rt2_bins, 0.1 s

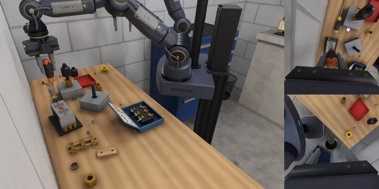R 401 -40 1143, 0 0 -100, 100 5 0, 76. L 564 473 1098, 0 0 -100, -56 -83 0, 33. Base. Camera 51 1092 1425, 17 -83 -53, -98 -20 0

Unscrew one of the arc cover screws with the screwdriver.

0 128 128 128 128 128 128 80 128 129 130 128 128 86 255 128 128 128
